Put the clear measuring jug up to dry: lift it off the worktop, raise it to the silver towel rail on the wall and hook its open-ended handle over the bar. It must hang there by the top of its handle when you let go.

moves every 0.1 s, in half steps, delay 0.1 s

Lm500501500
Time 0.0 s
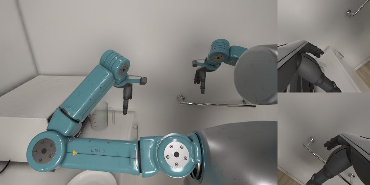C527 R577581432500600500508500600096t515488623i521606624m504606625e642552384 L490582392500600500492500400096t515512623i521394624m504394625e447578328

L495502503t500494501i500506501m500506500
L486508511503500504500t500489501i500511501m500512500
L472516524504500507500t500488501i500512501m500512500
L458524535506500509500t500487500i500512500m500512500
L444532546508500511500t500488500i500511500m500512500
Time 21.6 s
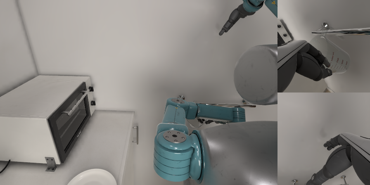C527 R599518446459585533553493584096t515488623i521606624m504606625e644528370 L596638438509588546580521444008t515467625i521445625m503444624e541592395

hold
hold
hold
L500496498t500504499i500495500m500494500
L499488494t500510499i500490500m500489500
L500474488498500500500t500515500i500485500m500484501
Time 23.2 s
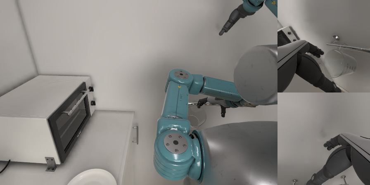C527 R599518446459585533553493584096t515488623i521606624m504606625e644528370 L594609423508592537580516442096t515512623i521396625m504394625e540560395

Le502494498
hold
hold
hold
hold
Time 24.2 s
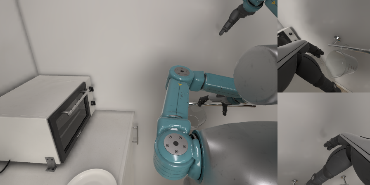C527 R599518446459585533553493584096t515488623i521606624m504606625e644528370 L595607422508593535580515442096t515512623i521396625m504394625e540558394

hold
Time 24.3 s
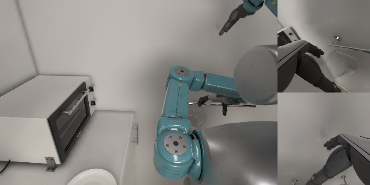C527 R599518446459585533553493584096t515488623i521606624m504606625e644528370 L595607422508593535580515442096t515512623i521396625m504394625e540558394

hold
hold
hold
hold
hold
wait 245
done
